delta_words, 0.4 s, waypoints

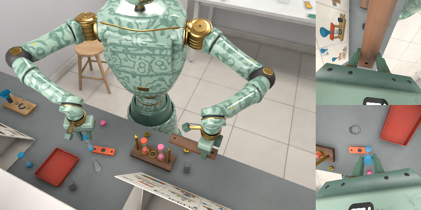R -324 860 575, 0 100 0, -100 0 -6, 26. L 168 823 481, 1 100 0, 44 0 90, 43. Base. Camera 1002, -2 75 66, 100 2 0

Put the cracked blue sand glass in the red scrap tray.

R left 100 near 30 cw 29 close 3 L up 1 tipaway 0 close 10 B500500500
